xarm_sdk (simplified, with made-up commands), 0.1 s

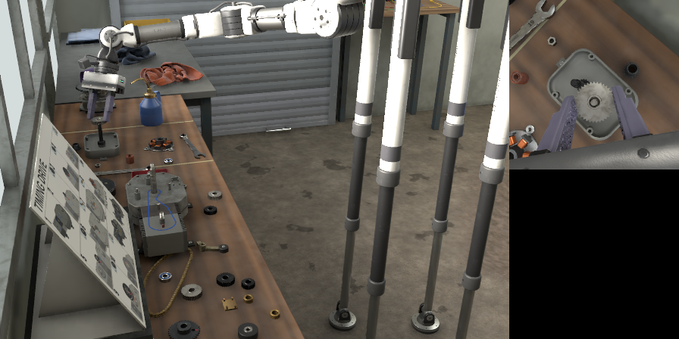R 881 -107 94, 17 44 -88, 94 -35 0, 41. Base. Camera 491 1485 690, -3 -90 -43, -100 3 0
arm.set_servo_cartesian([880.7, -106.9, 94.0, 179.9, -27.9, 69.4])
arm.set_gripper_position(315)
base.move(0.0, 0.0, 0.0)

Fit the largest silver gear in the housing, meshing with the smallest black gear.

arm.set_servo_cartesian([880.3, -106.9, 91.6, 179.9, -28.0, 69.4])
arm.set_gripper_position(238)
